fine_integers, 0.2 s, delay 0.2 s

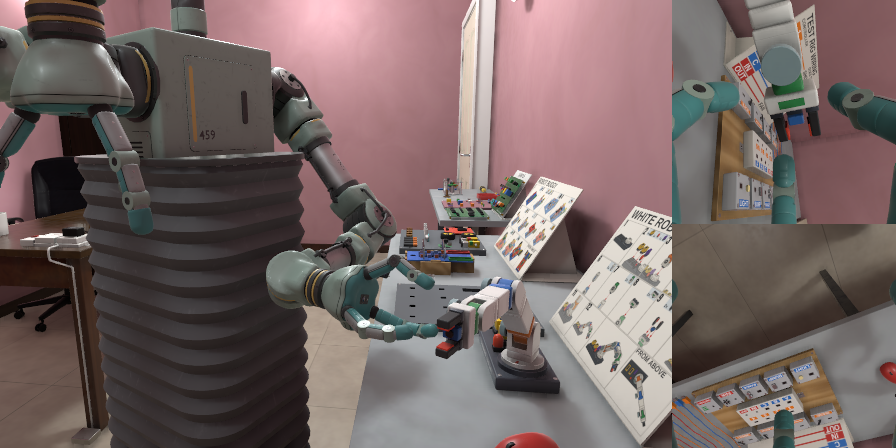R 329 -382 349, 0 0 -100, 49 87 0, 142, tips 0 -82 147, 71 41 147, -71 41 147. L 523 -65 181, 100 -8 -1, 4 30 95, 67, tips 0 41 146, 36 -21 146, -35 -21 147. Base. Camera 763 -602 413, -56 81 -18, 82 57 -2
32918,-38161,34854,-7960,-30349,-25,14210,0,-8184,14667,7070,4080,14674,-7071,4081,14673,52314,-6482,18094,10383,12967,9148,6701,0,4146,14646,3638,-2102,14614,-3548,-2064,14671,0,0,0

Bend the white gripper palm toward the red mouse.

32910,-38137,34869,-7956,-30354,-24,14210,0,-8180,14669,7068,4079,14675,-7068,4079,14675,56945,-9501,18341,8856,13741,7404,6705,0,4198,14649,3602,-2091,14609,-3652,-2078,14614,-2,2,1
